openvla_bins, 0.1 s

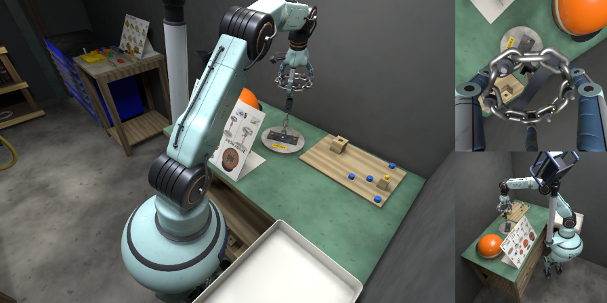R 268 -282 965, 10 64 76, 39 -73 56, 123, tips 0 -71 149, 59 35 150, -59 36 149. Base. Camera 738, -1 -75 -66

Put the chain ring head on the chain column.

128 130 129 128 127 128 195 128 128 128 128 128 128 128 128 128 128 128 128
